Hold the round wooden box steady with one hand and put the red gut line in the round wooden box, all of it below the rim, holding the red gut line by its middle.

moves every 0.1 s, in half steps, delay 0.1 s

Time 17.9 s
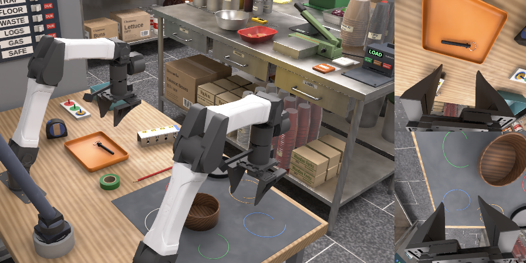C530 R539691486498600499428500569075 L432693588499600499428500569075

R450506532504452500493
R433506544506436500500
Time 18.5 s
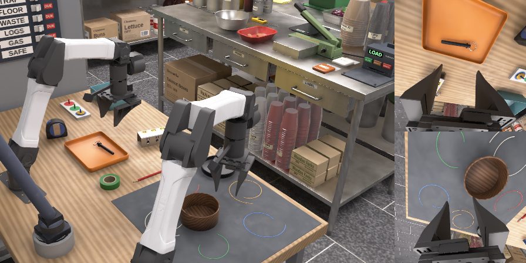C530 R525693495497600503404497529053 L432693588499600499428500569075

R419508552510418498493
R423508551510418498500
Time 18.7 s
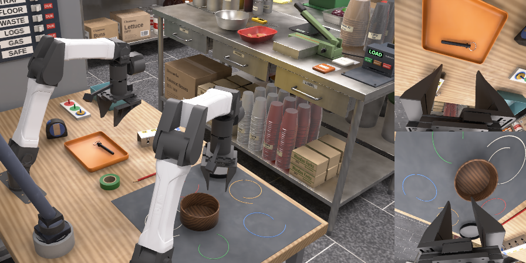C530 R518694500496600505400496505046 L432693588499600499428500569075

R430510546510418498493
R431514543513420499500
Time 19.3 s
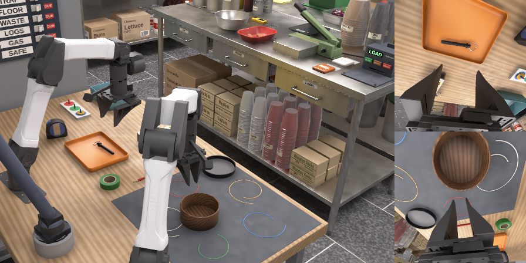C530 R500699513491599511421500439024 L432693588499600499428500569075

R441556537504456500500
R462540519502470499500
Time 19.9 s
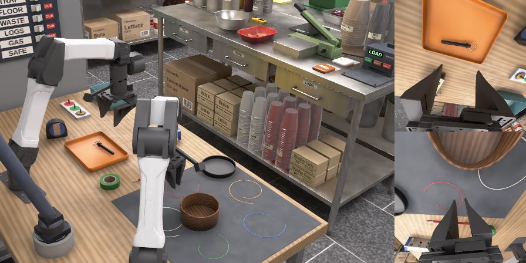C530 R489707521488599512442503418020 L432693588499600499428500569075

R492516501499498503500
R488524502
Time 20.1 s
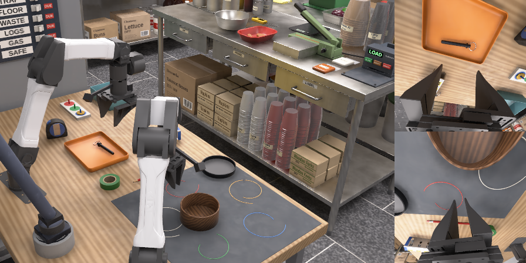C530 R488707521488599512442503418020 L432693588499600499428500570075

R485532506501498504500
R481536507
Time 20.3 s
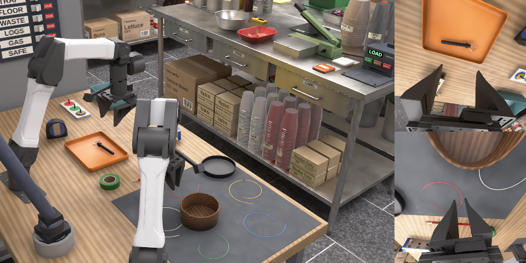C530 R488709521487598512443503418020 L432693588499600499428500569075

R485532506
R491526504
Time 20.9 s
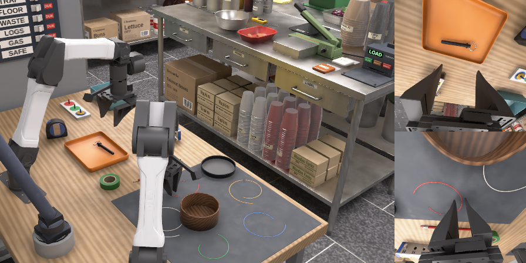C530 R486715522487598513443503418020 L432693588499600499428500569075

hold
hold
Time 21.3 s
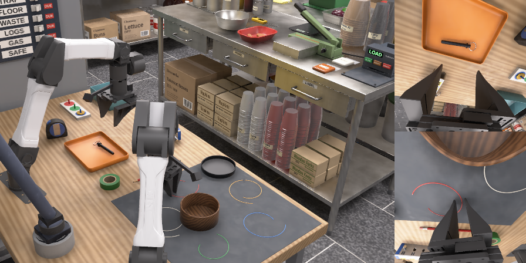C530 R486716522487598513443504418020 L432693588499600499428500569075

hold
hold
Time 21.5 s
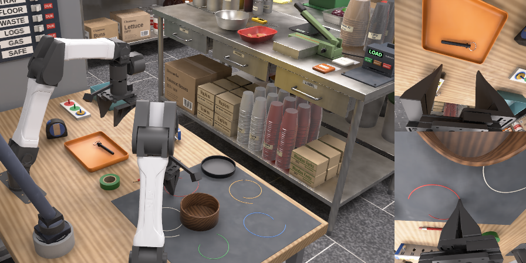C530 R485716522486598513443503418000 L432693588499600499428500569075

R498510501
R498498501
R499480503
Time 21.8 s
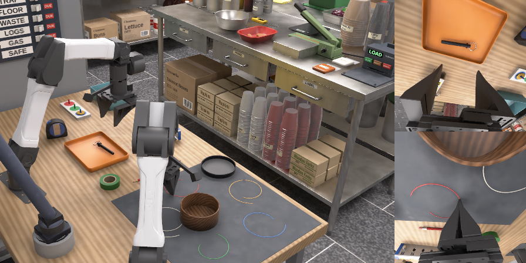C530 R486716522486598513443503418000 L432693588499600499428500569075

R504450505502500499500
R504422511
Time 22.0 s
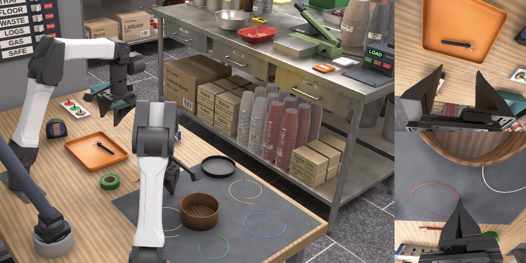C530 R486715522486598513443502418000 L432693588499600499428500569075

R508398514506498500500
R510384515
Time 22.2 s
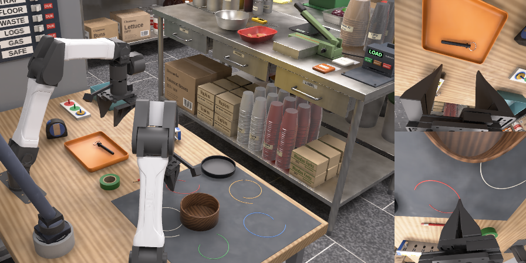C530 R486710522486598512443502418000 L432693588499600499428500569075

R511384511506500500500
R511388507
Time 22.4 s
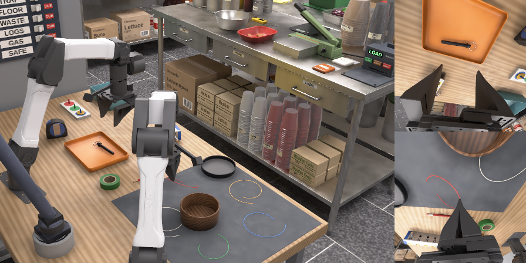C530 R487701524486598514444504417000 L432693588499600499428500569075

R508410503504500500500
R507434502
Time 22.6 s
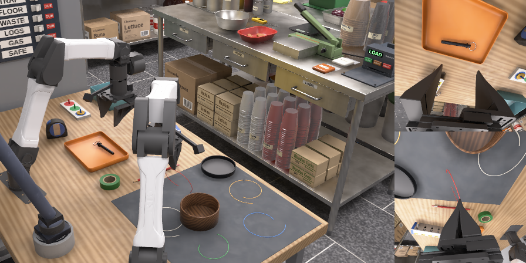C530 R488692525486598515443505418000 L432693588499600499428500569075

R504466500
hold
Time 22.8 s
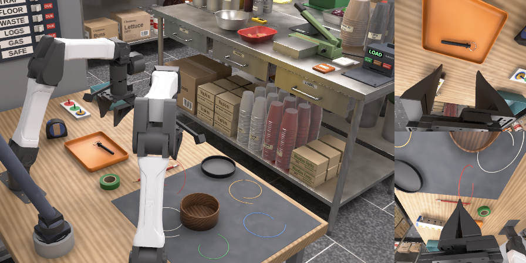C530 R488684525486598517443507418000 L432693588499600499428500569075

hold
hold
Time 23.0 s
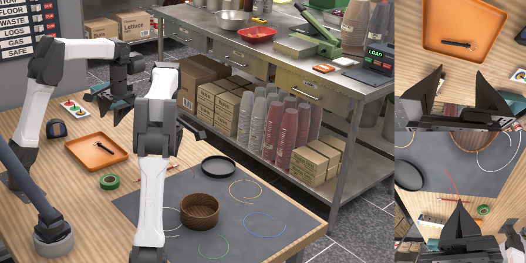C530 R488683525486598517443506418000 L432693588499600499428500569075

hold
hold
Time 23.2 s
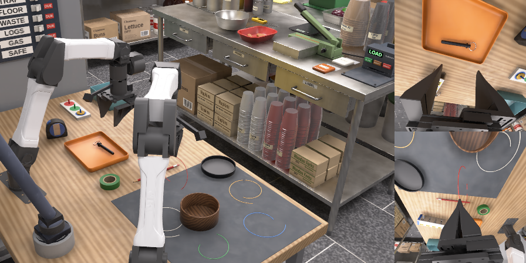C530 R488683525486598517443506418000 L432693588499600499428500569075

hold
hold
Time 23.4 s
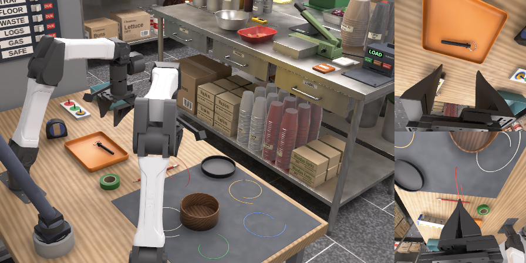C530 R488683525486598517443506418000 L432693588499600499428500569075

hold
hold
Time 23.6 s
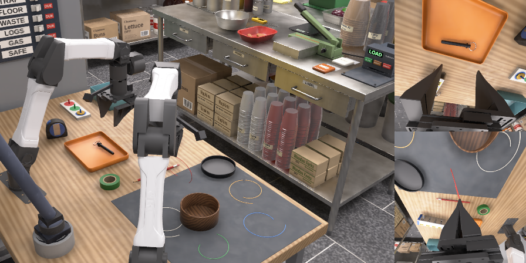C530 R488683525486598517443506418000 L432693588499600499428500569075

hold
hold
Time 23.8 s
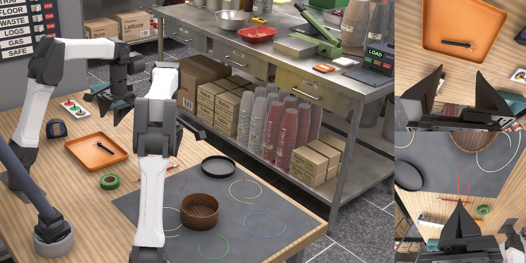C530 R488683525486598517443506418000 L432693588499600499428500569075

hold
hold
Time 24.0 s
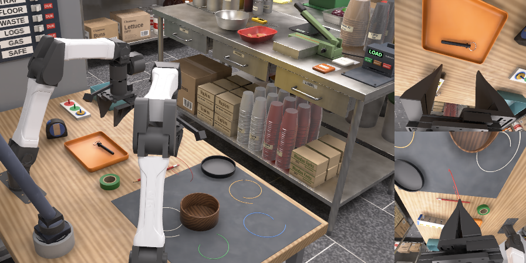C530 R488683525486598517443506418000 L432693588499600499428500569075

hold
hold
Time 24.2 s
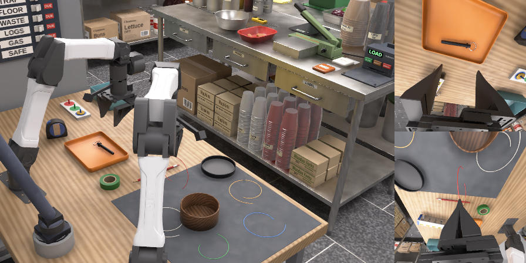C530 R488683525486598517443506418000 L432693588499600499428500569075

hold
hold
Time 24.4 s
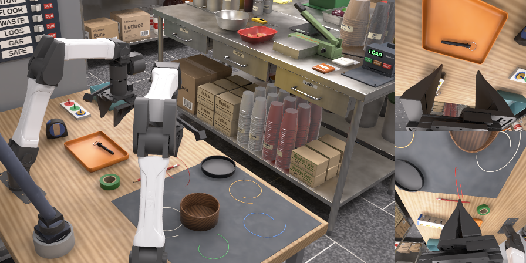C530 R488683525486598517443506418000 L432693588499600499428500569075

hold
hold
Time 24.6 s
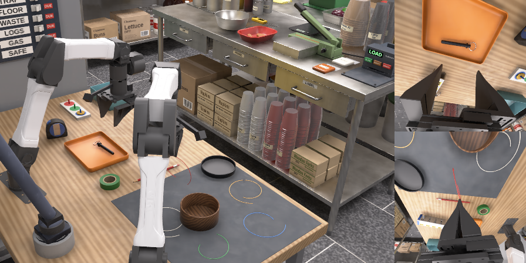C530 R488683525486598517443506418000 L432693588499600499428500569075

hold
hold
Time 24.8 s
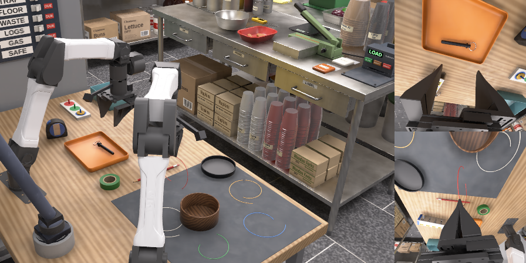C530 R488683525486598517443506418000 L432693588499600499428500569075

hold
hold
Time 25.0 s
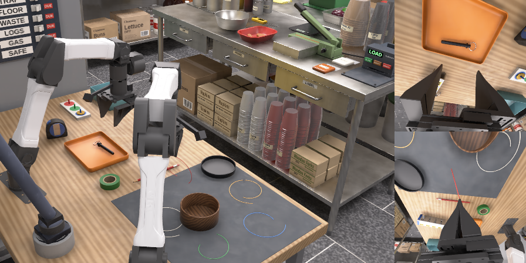C530 R488683525486598517443506418000 L432693588499600499428500569075

hold
L501500497
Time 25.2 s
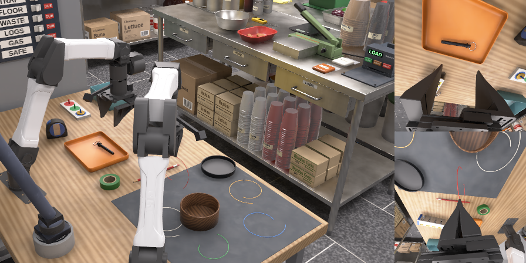C530 R488683525486598517443506418000 L432693588499600499428500569075

R502500499 L511498483500504496500
R506498498501502502500 L521496464503508490493
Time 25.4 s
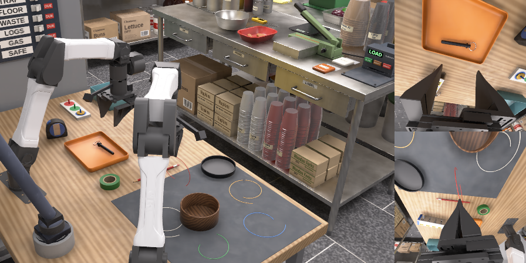C530 R488683525486598517443506418000 L432693588499600499428500570075

R514492491504504505500 L541492429504518483500
R525486480506504511500 L559488401508524476490
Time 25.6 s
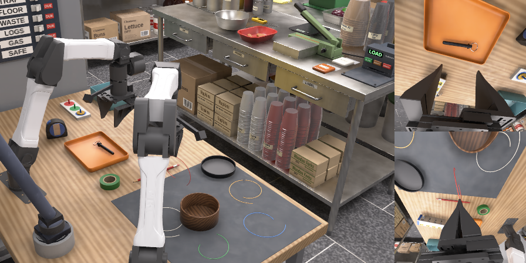C530 R489683525486598517443506418000 L434693586501600499430502571073

R542474463512508519500 L575486375508530469500
R558466450518510525500 L581486364509532467494
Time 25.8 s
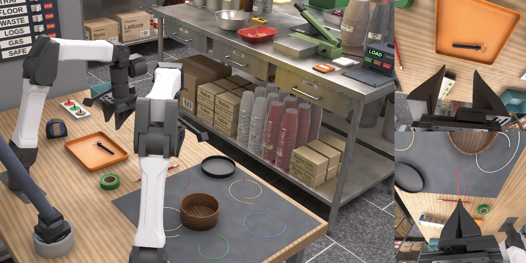C530 R491682523484597518442506419000 L438693578508600500435505576063

R574462436522514530500 L583488357508534465500
R583464426524516536500 L584488355510534464495
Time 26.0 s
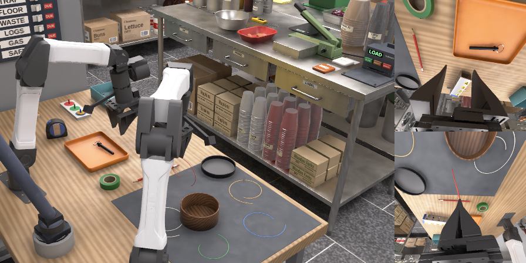C530 R495680519478595523439505421000 L445691567518598502443509582057

R582472424524518536500 L583486351510536464500
R576480430523516532500 L581484352508536465495
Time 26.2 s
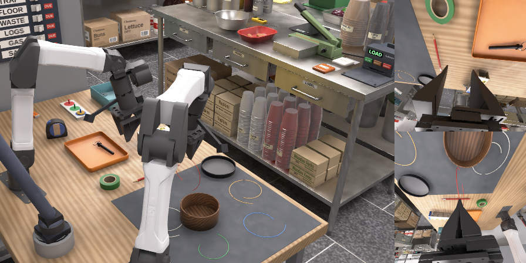C530 R503676513471591530435504424000 L452691554528596502453512587052

R560488445520512525500 L583484351508536465500
R546492459515510518500 L581484354508534465494
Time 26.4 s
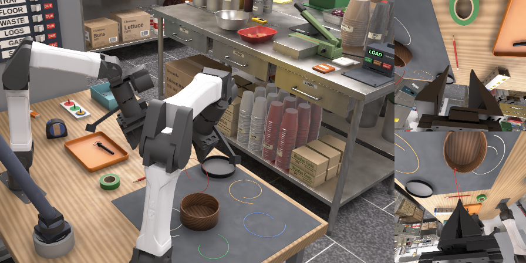C530 R510675507464585538431502428000 L460689541539592501464514592047

R531494473509506512500 L583486353510536464500
R515496484505504507500 L584486355510536464493
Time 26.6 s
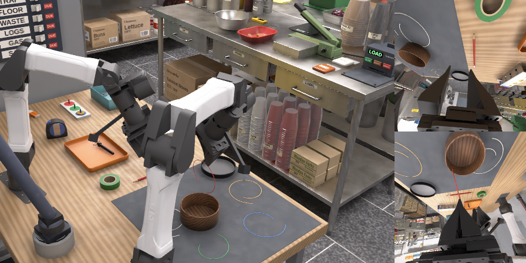C530 R514674503460581543428502430000 L467688529548588498476516596041

L585490357511538462500
L589496357510540460496
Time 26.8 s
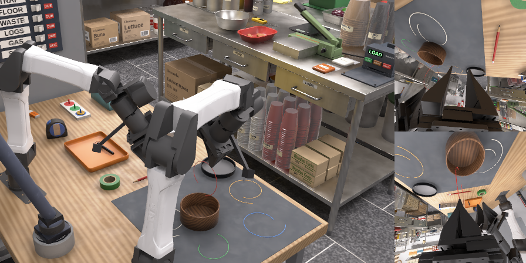C530 R516674501459579545427502431000 L474686516557582495488515598034

L600504368509538462500
L608514380508532469496
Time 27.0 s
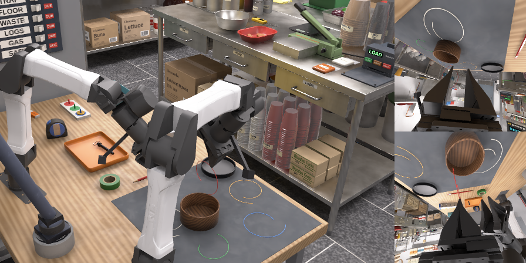C530 R516674501459579545427501432000 L481686504566575490501513599030

L616530398507528474500
L613542419506524476500
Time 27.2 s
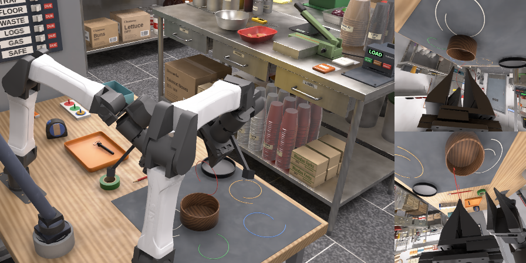C530 R516674501459579545427501432000 L490687493571568485512510599026

L591542442506520481500
L569534461505514485500
